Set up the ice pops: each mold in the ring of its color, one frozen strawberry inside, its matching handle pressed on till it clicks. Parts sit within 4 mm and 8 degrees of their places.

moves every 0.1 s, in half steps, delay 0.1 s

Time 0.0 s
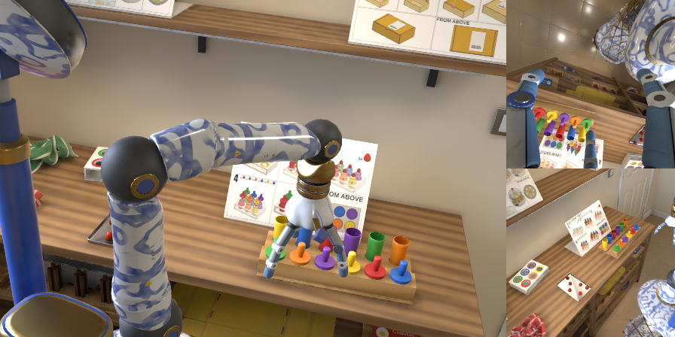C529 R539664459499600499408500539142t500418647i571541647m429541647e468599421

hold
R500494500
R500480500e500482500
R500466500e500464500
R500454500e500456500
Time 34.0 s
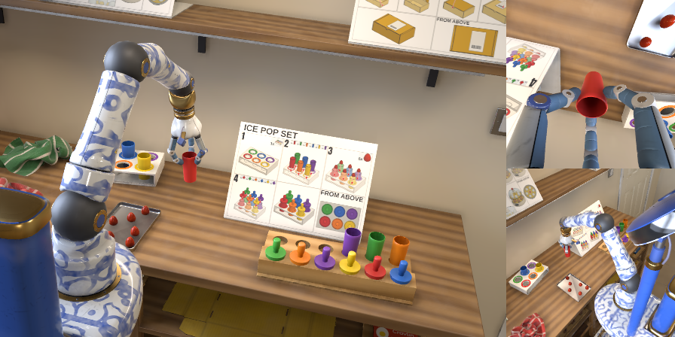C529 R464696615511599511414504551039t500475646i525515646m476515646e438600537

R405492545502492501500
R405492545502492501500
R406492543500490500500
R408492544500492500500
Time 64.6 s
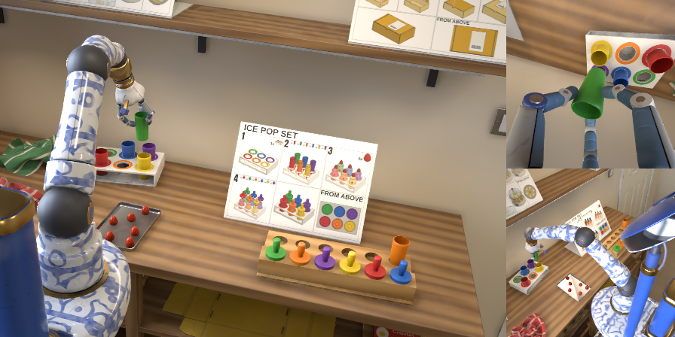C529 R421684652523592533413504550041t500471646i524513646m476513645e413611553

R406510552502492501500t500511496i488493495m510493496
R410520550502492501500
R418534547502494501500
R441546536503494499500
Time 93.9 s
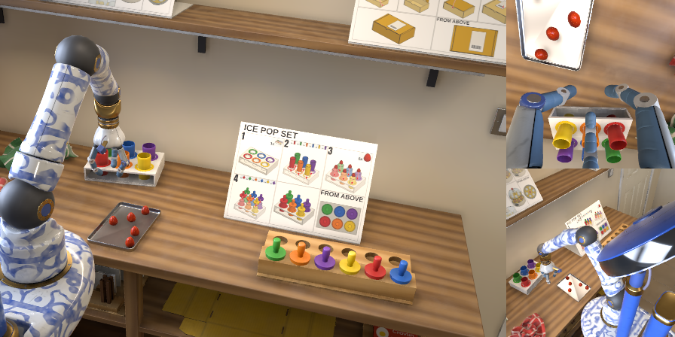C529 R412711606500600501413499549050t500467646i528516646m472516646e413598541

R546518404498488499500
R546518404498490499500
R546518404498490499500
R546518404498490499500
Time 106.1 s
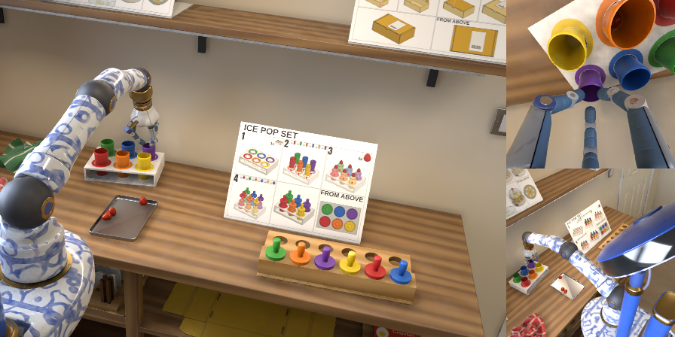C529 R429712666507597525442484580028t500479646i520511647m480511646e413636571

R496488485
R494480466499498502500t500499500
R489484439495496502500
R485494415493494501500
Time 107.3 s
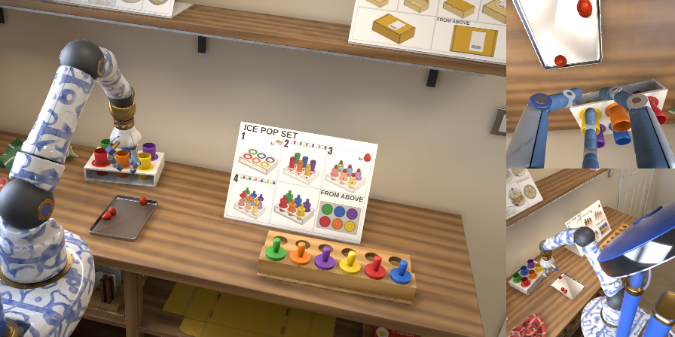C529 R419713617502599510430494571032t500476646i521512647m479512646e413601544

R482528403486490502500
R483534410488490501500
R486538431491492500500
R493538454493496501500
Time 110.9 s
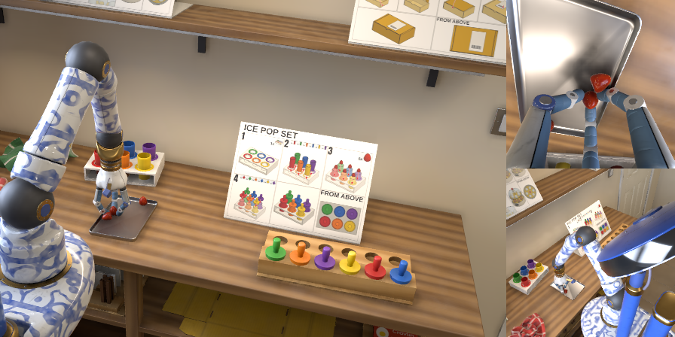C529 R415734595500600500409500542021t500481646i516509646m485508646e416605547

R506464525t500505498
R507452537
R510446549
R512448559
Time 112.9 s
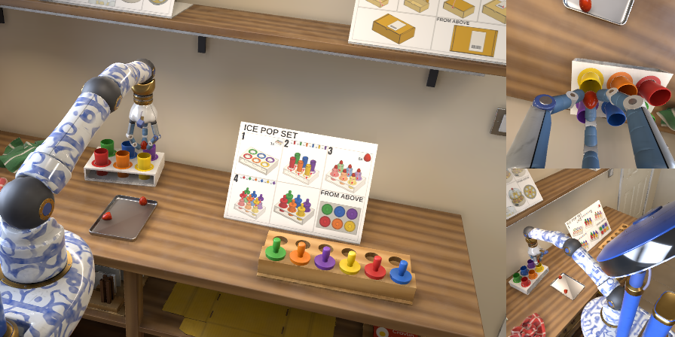C529 R428706648500600500409500542021t500481646i516509647m486509646e417633568

R500532504t500499500i501501500m499501500
R500520500t500499500m498501500
Rt500498500i502501499m498501500
R500502500t500496500i503502499m497502500
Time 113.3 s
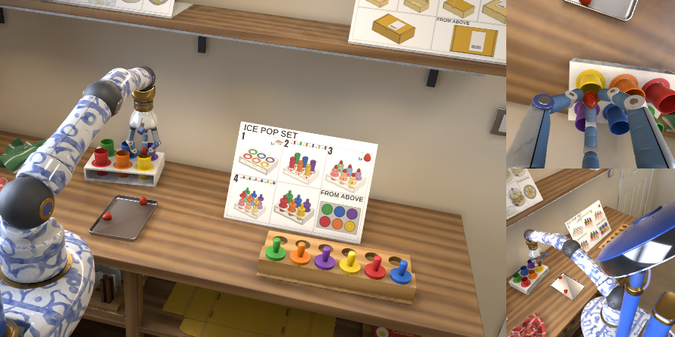C529 R428712649500600500409500542025t500479646i518511647m484510646e417635569

R500500500t500497500m496502500
R499498497i503501500m496502500
R496486485t500499500
R493476468500498500500
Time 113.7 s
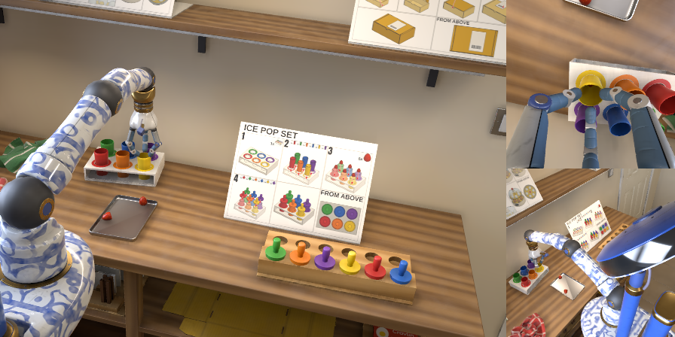C529 R428712648500600500409500542032t500476646i521513646m480512646e418633568

R487484440500492500500
R479502414500486500500
R477512400500482500500
R476518397498478499500
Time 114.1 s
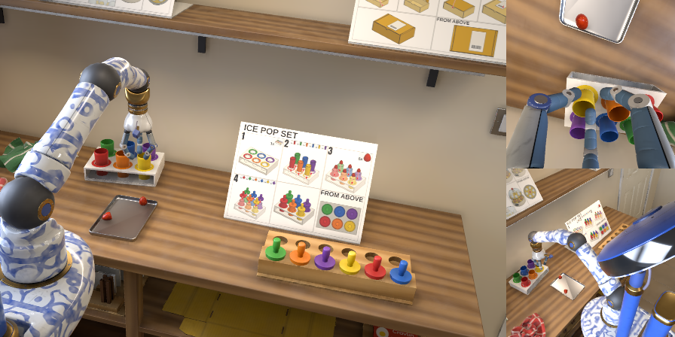C529 R424711633500600501406500535033t500475646i521512646m479512646e419614556

R476520397497476501500
R476522397497476501500
R476522397497478501500
R476524397497478501500
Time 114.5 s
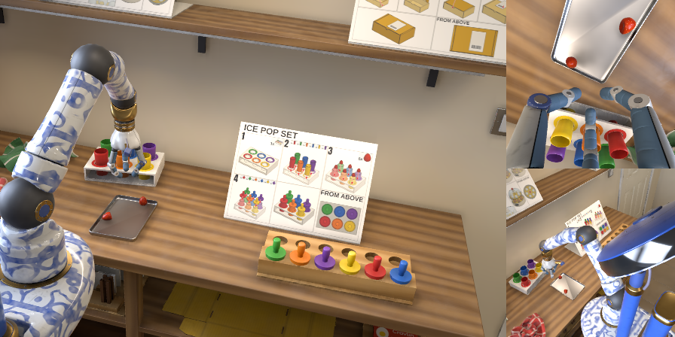C529 R419715611500600501402500518033t500475646i521512646m479512646e418602544

R477526400497478501500
R479528406497482501500
R482532422497486501500
R488532447498490499500
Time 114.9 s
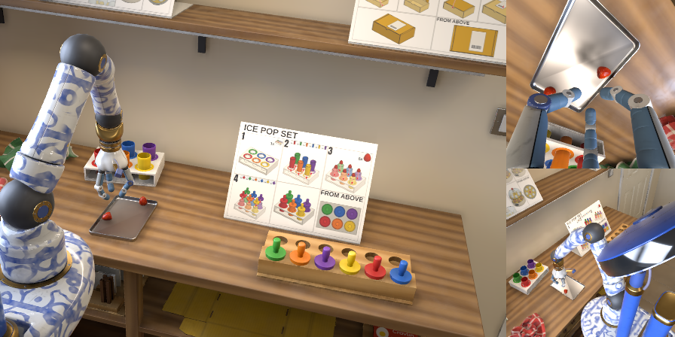C529 R413722587500600500400500502033t500475646i521512646m479512646e416596536

R494520475
R497506492499498502500
hold
hold
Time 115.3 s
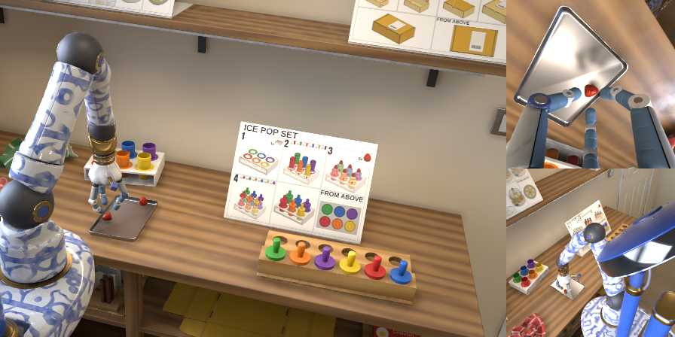C529 R412725584500600500400500500034t500475646i521513646m479512646e416596536

R500516504
R502532505
R502538505
R501538503
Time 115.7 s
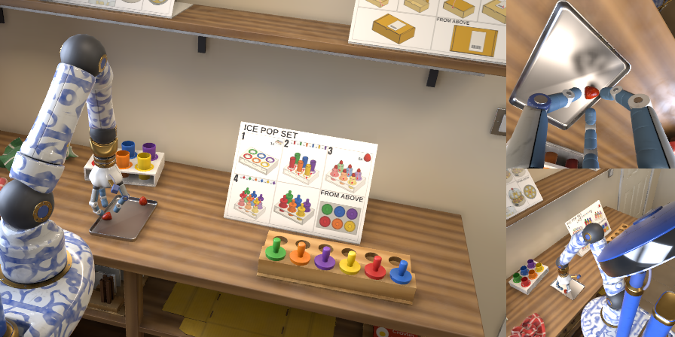C529 R413730585499600500400499500034t500475646i521513646m479512646e418600540

R500530500
R501520498
R501510498
hold
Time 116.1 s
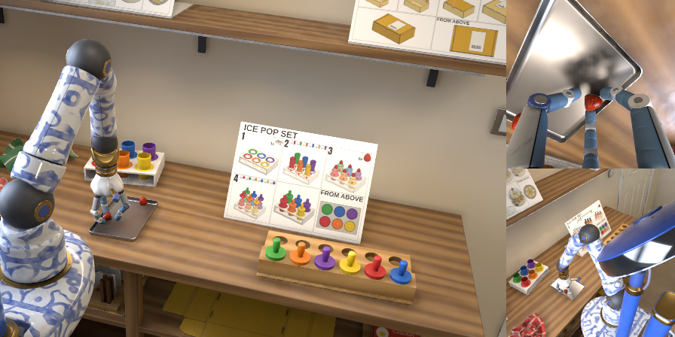C529 R413735585500600500400500500033t500475646i521513646m479512646e418602544

Rt500499501i501500501
hold
Rt500501501i499499501m502500501
Rt500504500i497498500m504498500
Rt500505500i496498500m504498500
Rt500505500i496497500m505497500
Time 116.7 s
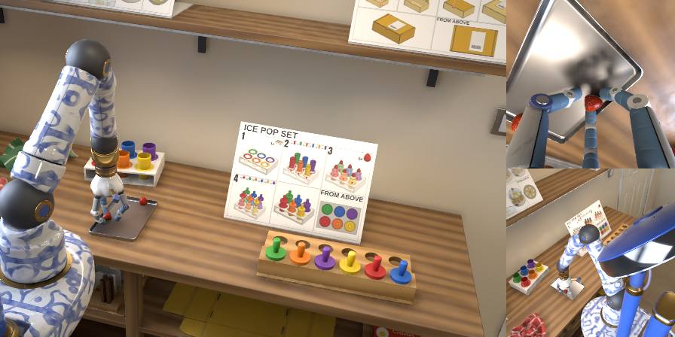C529 R413735585500600500400500500028t500479646i519511646m482511647e418602544

Rt500505500i496498500
Rt500505500i496498500m504497500
Rt500505500i500501500m501500500
Rt500502499i497498499m504498498
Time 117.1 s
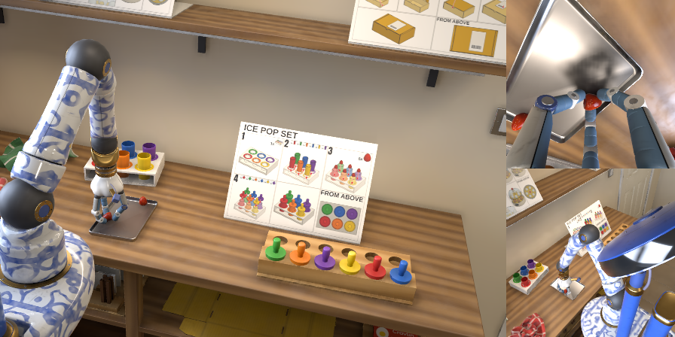C529 R413735585500600500400500500022t500483647i517510647m484509647e418602544

Rt500504497i492495496m508495495
Rt500507496i488492494m512492493
R500500500i489493495m511494495
R499478502i490495496
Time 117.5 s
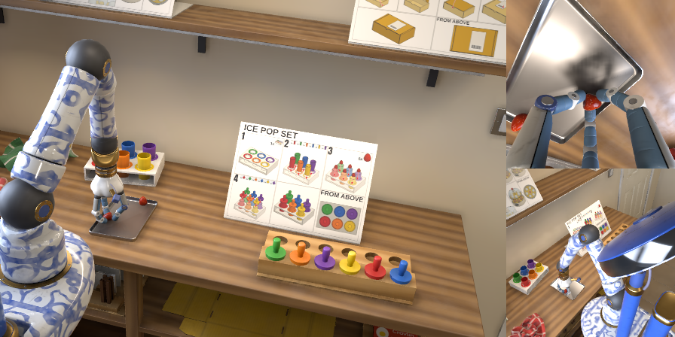C529 R413735585500600500400500500018t500483646i515509646m485507646e418602544

R498456508m510496496
R492448531
R485452559503500499500
R478456583504500500500
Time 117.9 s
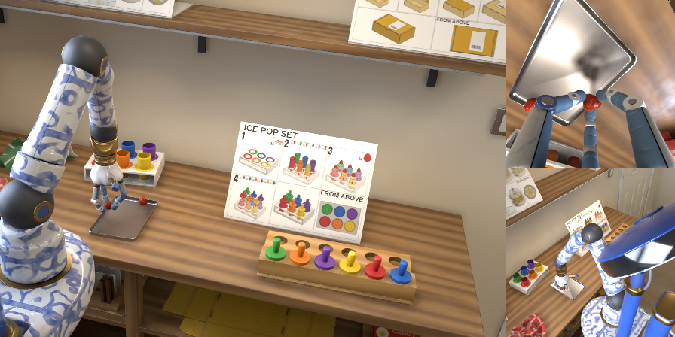C529 R411725592500600501400500500018t500483646i515509646m485507646e416599540

R475460594506500501500
R475464599509500500500i491494495m511497495
R474466601511500501500
R474468601511500501500
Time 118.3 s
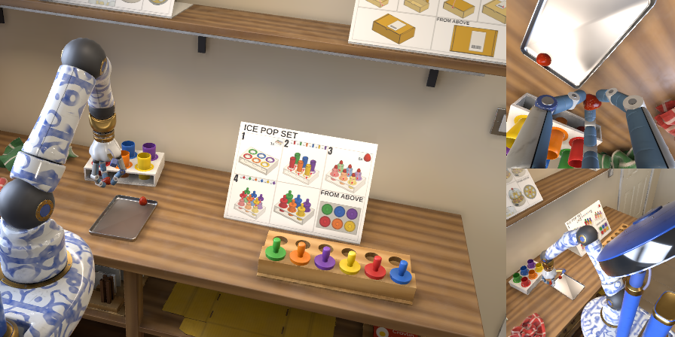C529 R406717614500600506400500500018t500483646i515509646m485508646e414603547

R475470599511500501500
R474470601511500501500
R474468601511500501500
R473470602511500501500
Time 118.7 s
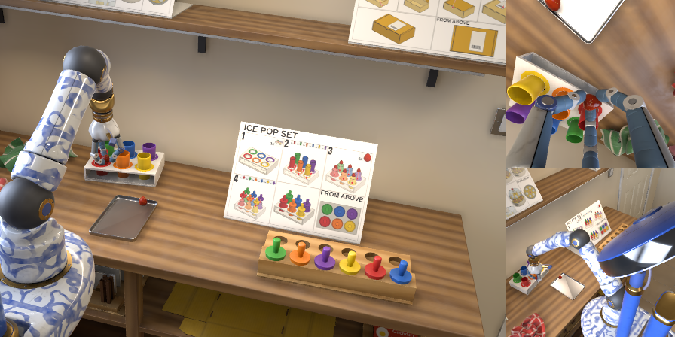C529 R400710637500599513400500500018t500483646i516509646m485508646e411612556

R476472601509500500500
R476474601509500500500
R475480599509500500500
R481492582509500500500
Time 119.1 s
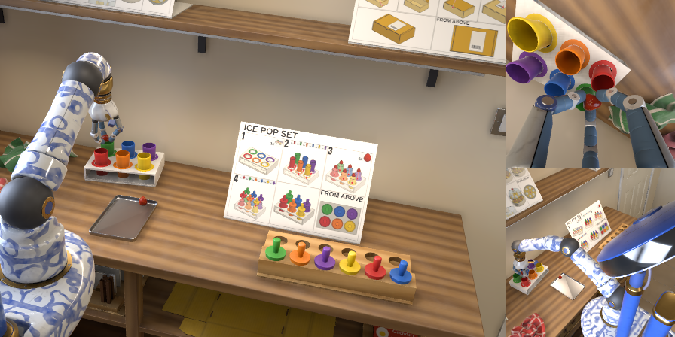C529 R394704659499598518400499499018t500483646i516509646m485508646e405627568

R487502560
R493502532
hold
R501500503
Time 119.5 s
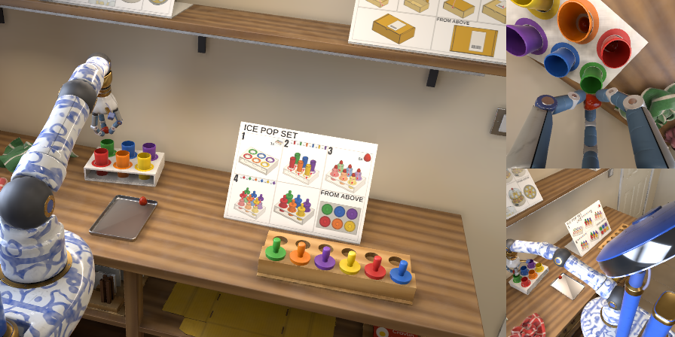C529 R392705667499598520400499499018t500483646i516509646m485508646e400638574

R502500501503502499500
hold
hold
R504518502t500505498i493496497m507497497
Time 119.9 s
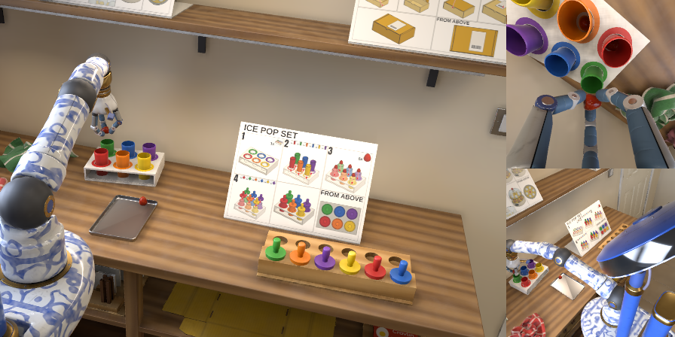C529 R393705667500598521400500500018t500483646i516509646m485508646e400637573

R505534503t500502499i498498499m503499499
R504530502t500499500i501500500m499500500
R503518499t500499500i501501500m499501500
R501510498t500498500i501501500m499501500
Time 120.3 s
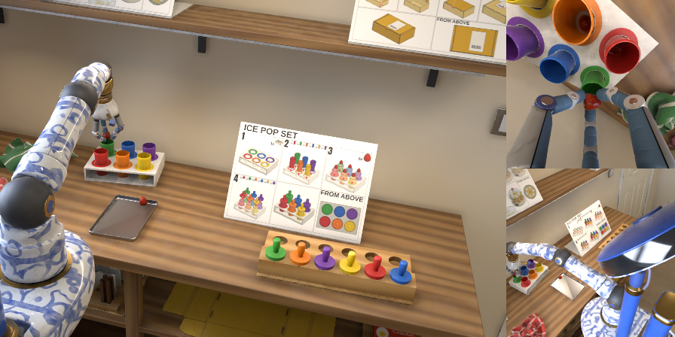C529 R394711668500598521400500500022t500482646i517509646m484509646e401639574

Rt500498500i502501500m498501500
Rt500496500i503502500m497502500
R501496498
R507482490500498500500t500497500m497502500
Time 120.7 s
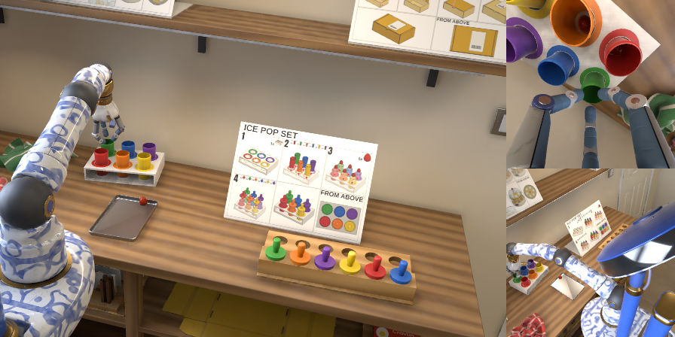C529 R394711667500598521400500500028t500478646i520511646m481510646e401639574

R515468478498496499500t500498500
R531472453496494500500
R546486431494492499500m499501500
R556498420492488498500
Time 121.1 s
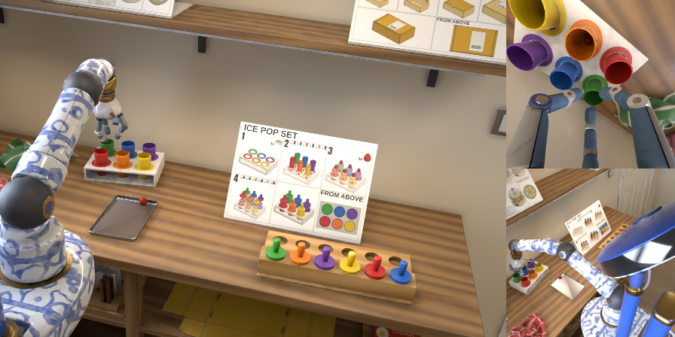C529 R400706658500598519400500496031t500476646i521512646m479511646e408626567

R558508417492486498500
R558516417489486499500
R555518418489484499500
R557522419490484497500
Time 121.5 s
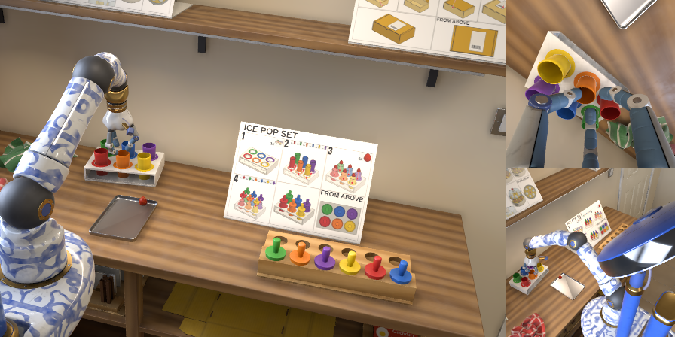C529 R412709639499599513401501485032t500476646i521512646m479512646e418615556

R557524419488484497500
R556526420487484498500
R556528420489486499500
R554532424490488497500
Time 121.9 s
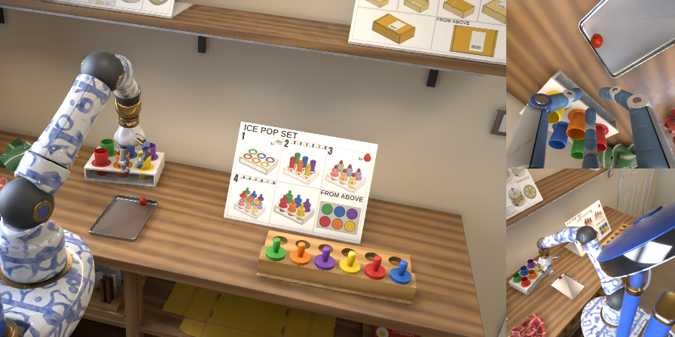C529 R425715621499600506404500473032t500476646i521512646m479512646e425609548

R550538429490488497500
R537542447492490498500
R524542465496494500500
R510526483498496499500
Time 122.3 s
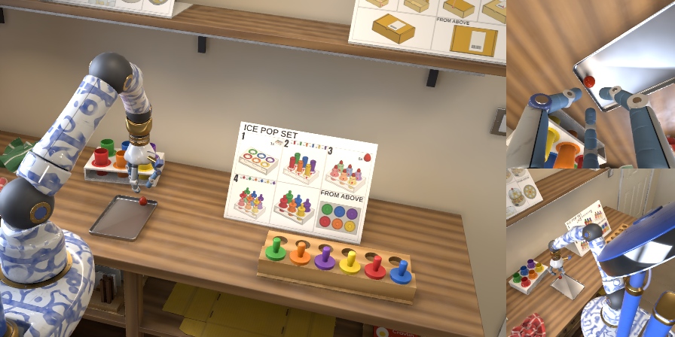C529 R433724609499600501406500466032t500476646i521512646m479512646e430610545

hold
hold
hold
R504514506t500502500i498499500m502499500
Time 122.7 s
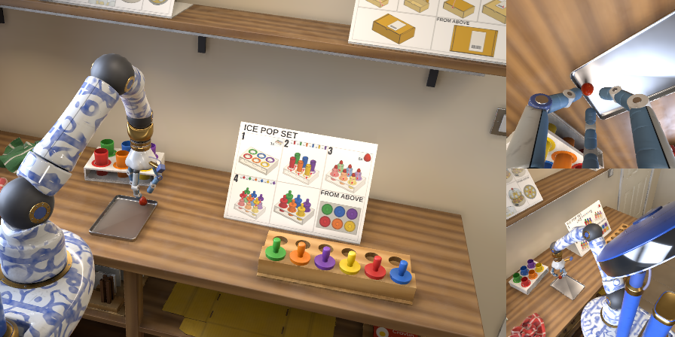C529 R433725608500600500406500465032t500476646i521512646m479512646e430610545

R505530509t500502499i496498499m503498499
R504536506t500501500i499500500m501499500
R502536501t500502500i498499499m502499499
R500528496t500504499i494497498m506497498
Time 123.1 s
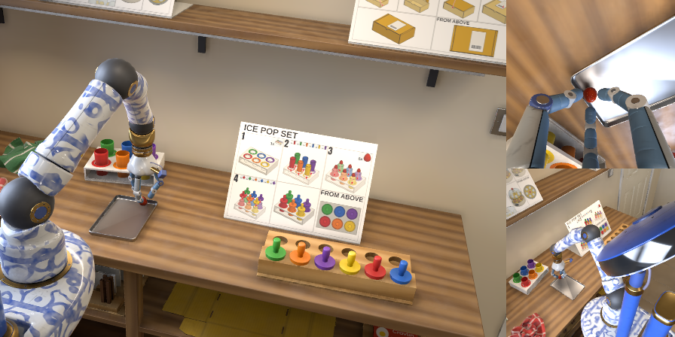C529 R434732609500600500406500465028t500478646i518511646m481511646e432614549

R498518495t500499500i499500500m501500500
R499510493t500498501i502501501m499501501
R499506493m497502502
R499504493m498501501
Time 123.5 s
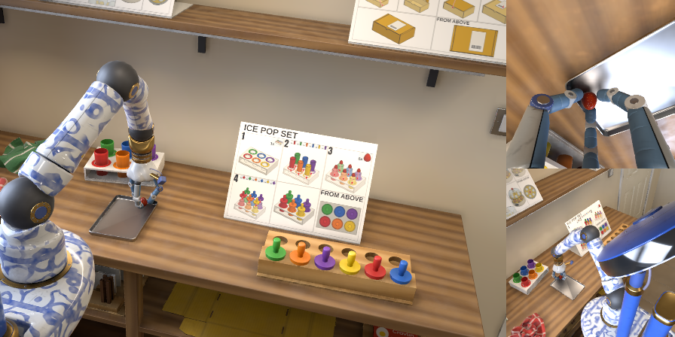C529 R434735608500600500406500465027t500478647i518510646m482511646e432615550

R499502493
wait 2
Ri501501501
hold
Rt500503500i499499501m502499500
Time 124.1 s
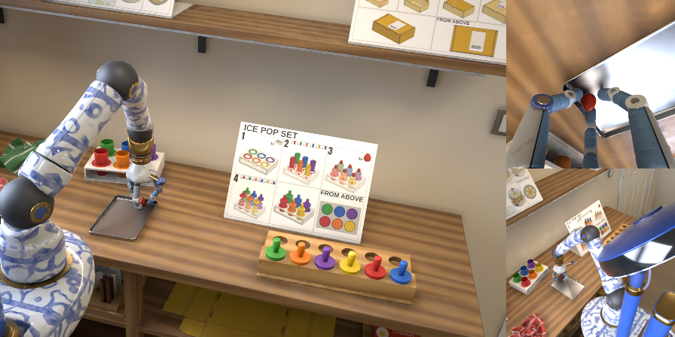C529 R433735607500600500406500465028t500478647i518510646m481511646e432615549

R501502503t500505500i497498500m504498500
R500502504t500505500i496498500
R500502504t500500499i496498500m500499500
Rt500499500i496498500m499499500
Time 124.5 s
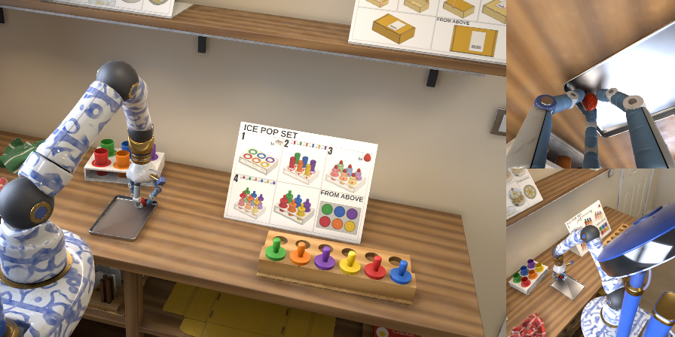C529 R434735607500600500406500465022t500481647i515509647m483511647e432615550

Rt500503499i499499499m502497499
Rt500508498i496498498m507495497
Rt500511496i492495495m512493494
R500498500i490494495m512492494
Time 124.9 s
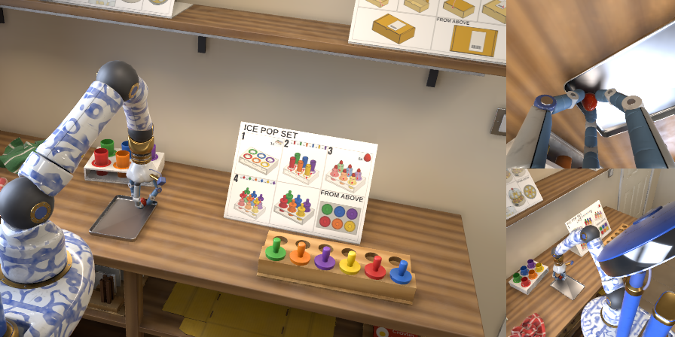C529 R434735608500600500406500465020t500482646i514508646m484511646e432615550

R500476500
R499452502
R491438518
R485436540503500499500t500506497i494497497m507495496
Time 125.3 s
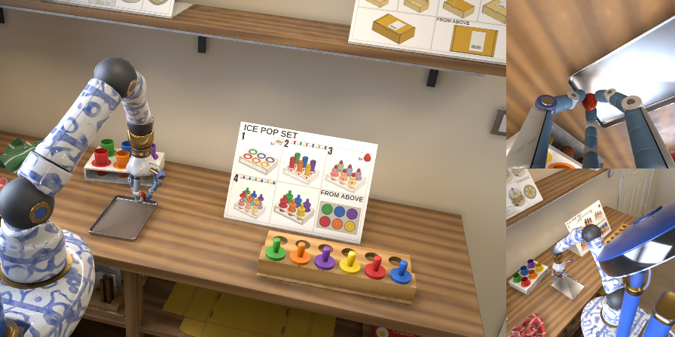C529 R433727609500600501406500465019t500482646i514508646m484510646e430611547

R476442559504500500500t500507497i493496497m508494496
R469448574506500501500t500506497i494497497m507495496
R466458584509500500500t500507497i494496497m508495496
R466464588512500499500
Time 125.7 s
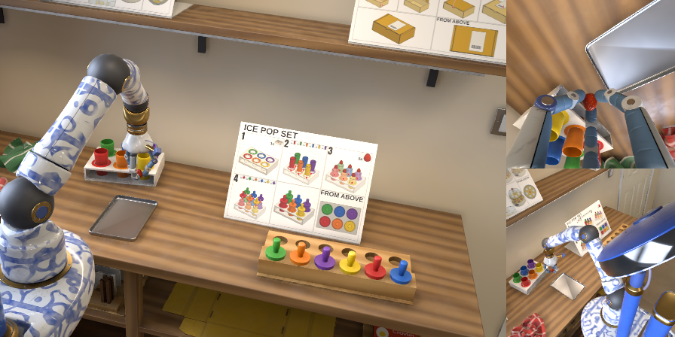C529 R427715625500600505406502466019t500482646i514508646m484510646e426612551

R465466587512500499500i492495496m509494496
R464468589512500499500t500508496i491495495m510493495
R466470590512500499500t500509496
R466472590512500499500
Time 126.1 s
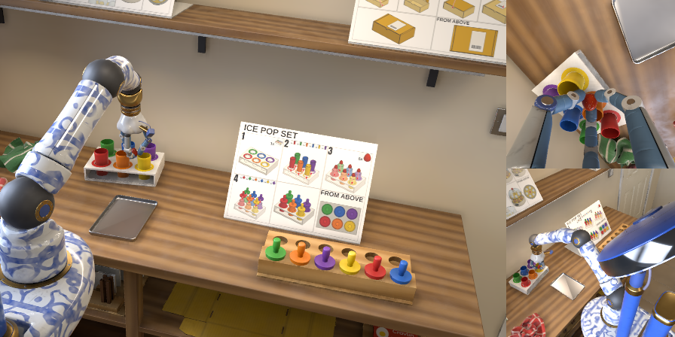C529 R419708645501599513406506466019t500482646i514508646m484510646e420620560

R464476589512500499500
R466482586512500499500
R475492570509500500500
R483502549
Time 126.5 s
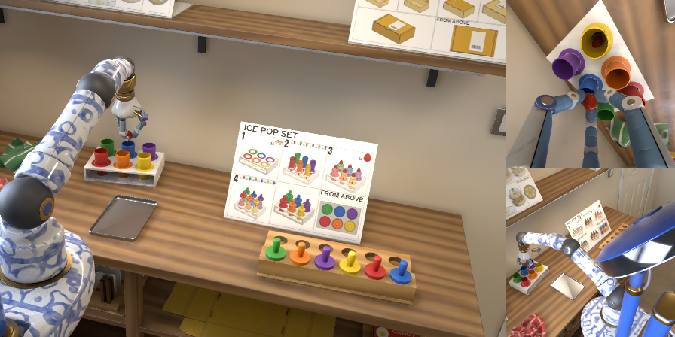C529 R412704665501598519406508466019t500482646i514508646m484510646e412634570

R491504527
R497502510503502499500t500507497i493496496m509494496
Ri494496497m508495496
R501500498503500499500t500506498m507495497
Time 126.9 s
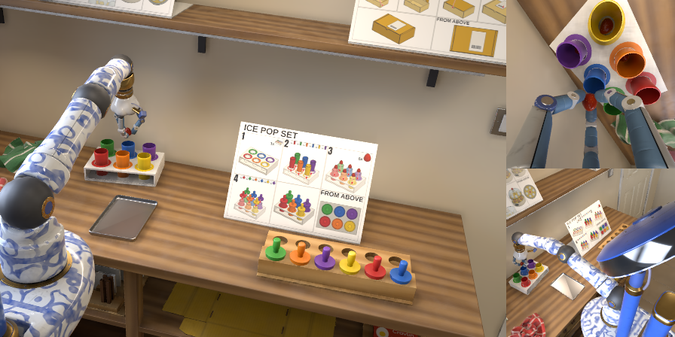C529 R411704667502598520406509467019t500482646i514508646m484510646e409639573

R500500500
hold
R500500500
R500502500t500505498i495498498m506496497
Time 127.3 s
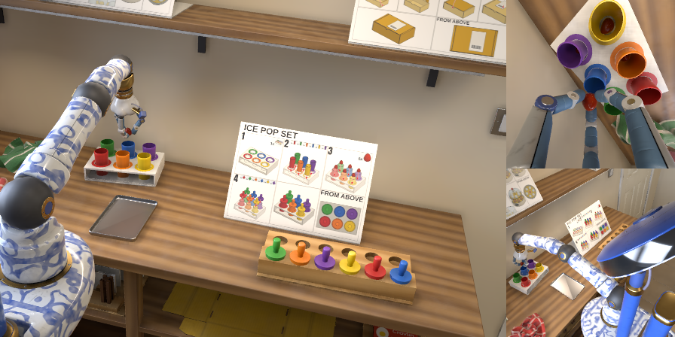C529 R411705667502598521406509467019t500482647i514508646m484510646e409638572

R501518498t500502499i498499499m502499499
R499534497t500499500i501500500m499500500
R501530498t500498500i501500500m499501500
R501518498t500498500i502501500m498501500
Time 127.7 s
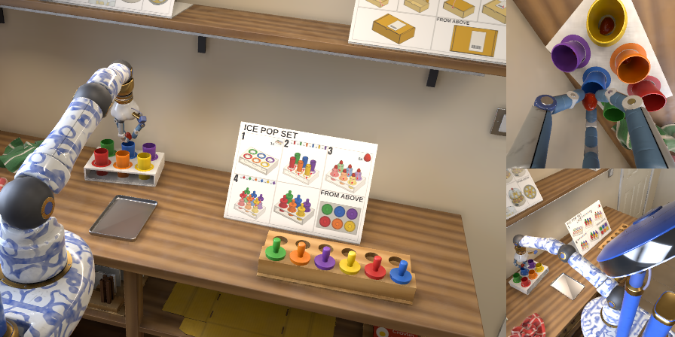C529 R411710666502598521406509467023t500480647i515508646m483511647e410639572

R500508500t500498500i502501500m498501500
Rt500495500i505503500m495502500
Rt500491500i509506500m492504500
R501498498m493503500
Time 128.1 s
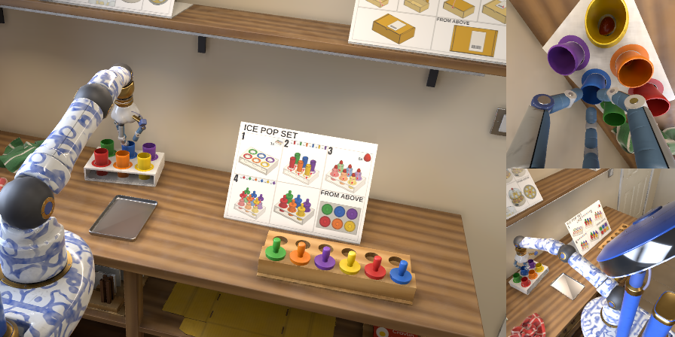C529 R411711667502598521406509467033t500475647i520511646m478513647e410639573

R511486487
R526474475500502500500i503502501
R546472455500506500500
R562480436500510500500i501500500
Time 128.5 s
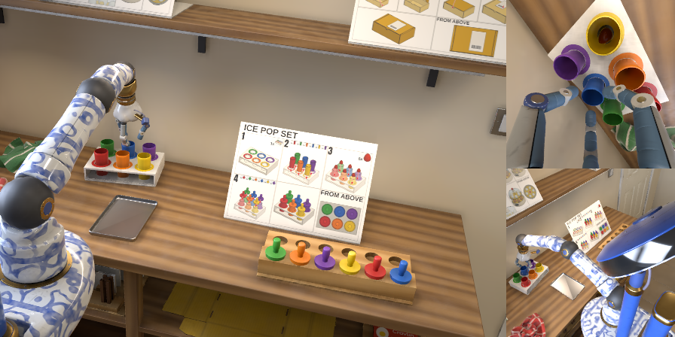C529 R417707661503598521405510469044t500470647i526515647m474515647e415630568

R571486426498512499500e552432443
R574490425499512497500
R576494425499514497500
R577496424498516499500
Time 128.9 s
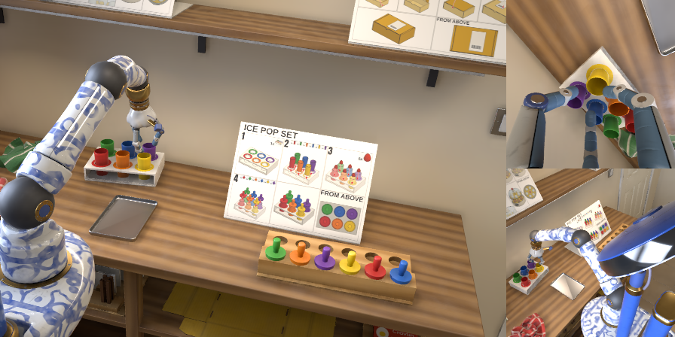C529 R433705644506597521403511478044t500470647i526515646m474515647e425616554

R576498425498516499500
R576498425499516497500
R576498425499516497500
R574498425499518497500
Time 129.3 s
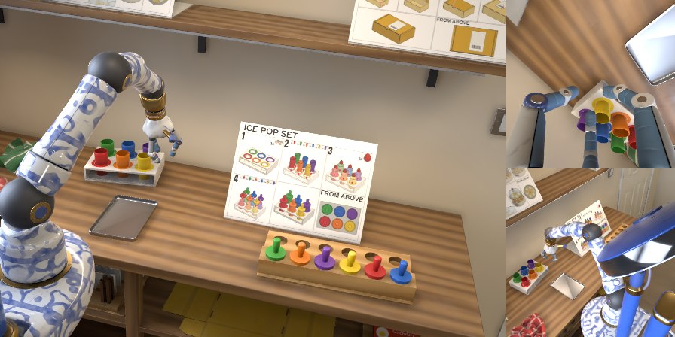C529 R450705628510597521401513491044t500470647i526515646m474515647e430607543

R574498425499518497500
R576498425499518497500
R576498425501518498500
R576498425501518498500
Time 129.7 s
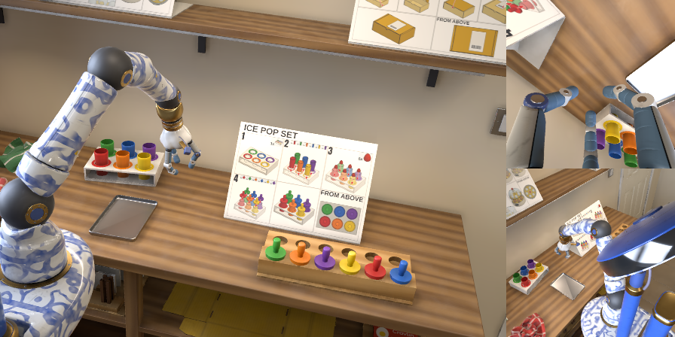C529 R466704611515597520401514505044t500470647i526515646m474515647e433602532

R576498425499518497500
R574498425499520497500
R574498425499520497500
R576498425499518497500
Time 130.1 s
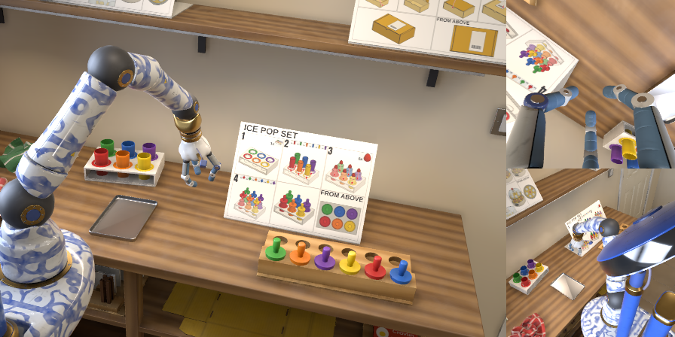C529 R483704594519596518403516519044t500470647i526515646m474515647e435599524

R576498425499518497500
R576498425499518497500
R574496425501518498500
R574498425502518496500
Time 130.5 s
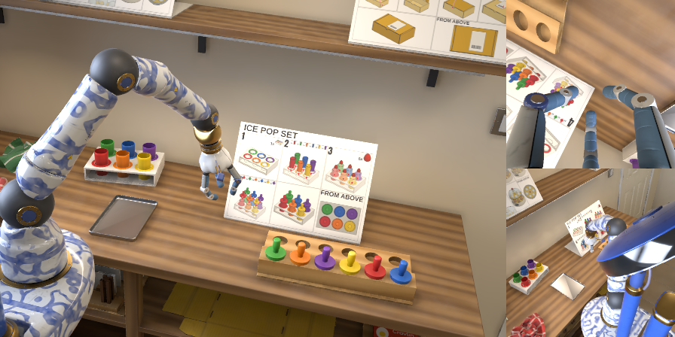C529 R499703577523596515407517532044t500470647i526515646m474515647e439598517

R576498425500516496500
R575498427499516497500
R576498425501516498500
R576500425501514498500
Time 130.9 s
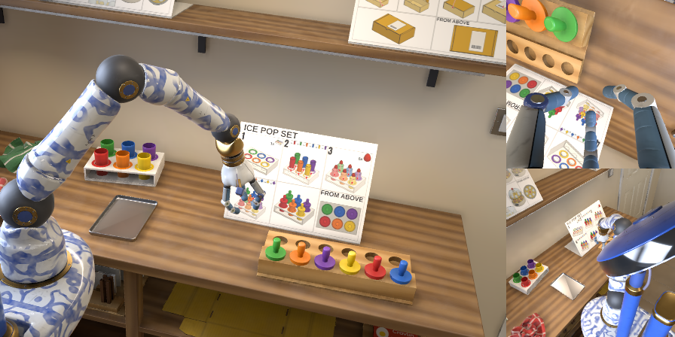C529 R516703560526596513412518544044t500470647i526515646m474515647e444600510

R574504425499512497500
R572508428499512497500
R559512442502510496500
R543516456501508498500
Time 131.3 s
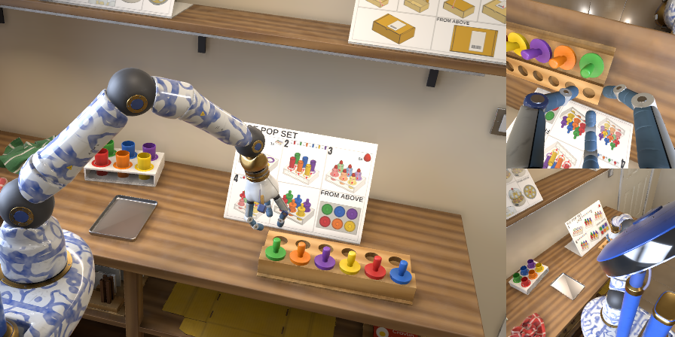C529 R532705544528595511417519552044t500470647i526515646m474515647e451605505

R522510477
hold
R500500500
hold
